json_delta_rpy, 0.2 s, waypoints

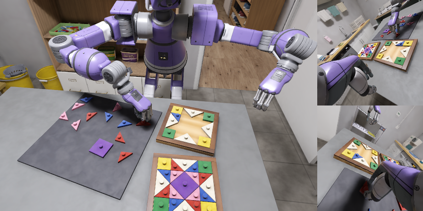R 474 -41 47, 0 0 -100, 40 91 0, 13, tips 15 27 125, 15 67 125, 6 44 74, -10 40 66. L 446 404 150, 0 0 -100, -76 65 0, 25, tips 15 -27 124, 21 -67 125, 4 -67 125, -12 -67 122. Base. Camera 1040 86 638, -74 -8 -67, -11 99 1

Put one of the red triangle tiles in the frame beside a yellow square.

{"right": {"position": {"x": 0.0, "y": 0.0, "z": -5.0}, "grip": 0.08, "thumb": {"thumb_x": 0.0, "thumb_y": 6.0, "thumb_z": 0.0}, "index": {"index_x": 0.0, "index_y": -4.0, "index_z": 0.0}, "middle": {"middle_x": 0.1, "middle_y": 0.1, "middle_z": 0.0}, "ring": {"ring_x": 0.0, "ring_y": 0.0, "ring_z": 0.1}}, "left": {"position": {"x": -0.1, "y": 0.0, "z": 0.2}, "thumb": {"thumb_x": 0.2, "thumb_y": 0.0, "thumb_z": 0.0}, "index": {"index_x": 0.0, "index_y": -0.1, "index_z": -0.8}, "middle": {"middle_x": 0.0, "middle_y": 0.5, "middle_z": 0.2}, "ring": {"ring_x": 0.0, "ring_y": 0.1, "ring_z": 0.0}}, "base": {"forward": 0.0, "left": 0.1, "turn_left": 0.0}}
